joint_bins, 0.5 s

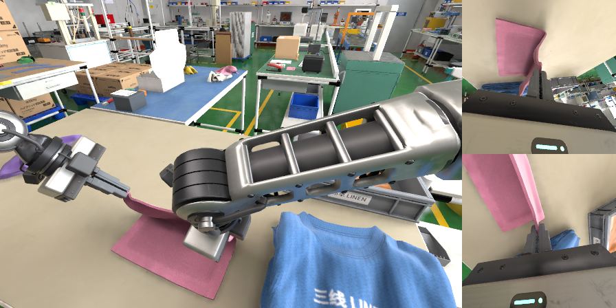R joints 107 -9 -103 104 -102 77 30, 347 124 113, 41 7 -91, 91 -9 40, 3. L joints 124 109 -120 120 -72 68 103, 351 362 128, 38 -50 -78, 92 16 35, 3. Torso joints 357. Base. Head 20 34. Camera 123 31 448, 77 28 -57, 34 -94 0

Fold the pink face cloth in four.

127 100 109 145 94 140 183 13 118 182 122 154 105 105 105 0 128 128 128 128 128 128
